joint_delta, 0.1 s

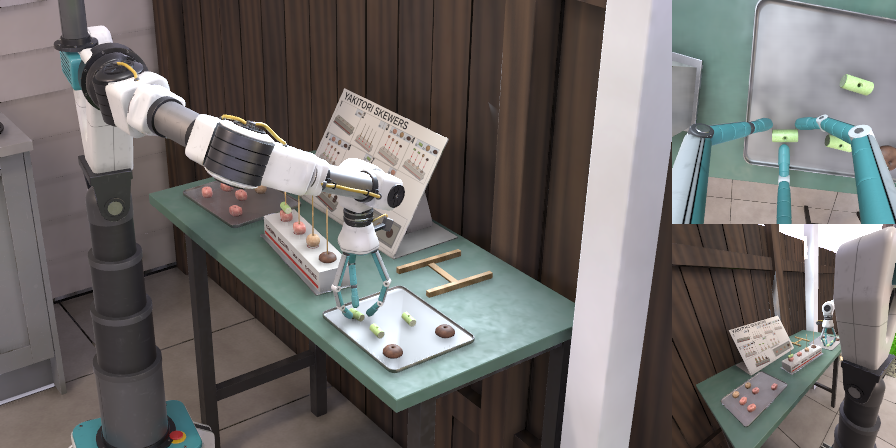R joints 99 78 -125 99 -93 64 -58, 413 -437 23, -1 -1 -100, -20 -98 1, 34, tips 0 -23 199, 20 11 200, -20 12 200. Torso joints 471. Base. Camera -357 -2137 1156, 35 82 -45, 92 -40 -1

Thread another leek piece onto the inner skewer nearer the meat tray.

R492498498498497488502500t500500501i500500500m500500500 B500500500
